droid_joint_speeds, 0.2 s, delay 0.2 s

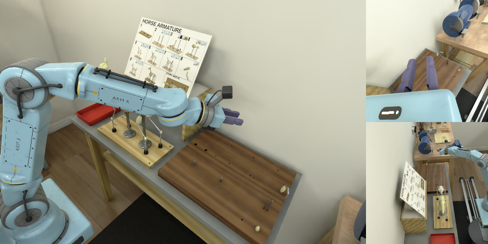R joints 10 17 -39 93 -74 -8 -89, 541 -425 363, 69 -67 -27, -70 -71 -6, 23. Torso joints 464. Base. Camera 67 -582 714, 64 47 -61, 62 -78 6

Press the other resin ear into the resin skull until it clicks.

[0.88, -0.05, 1.16, -0.04, 0.37, 0.54, -0.49, 0.68, 0.000, 0.000, 0.000, 0.00]
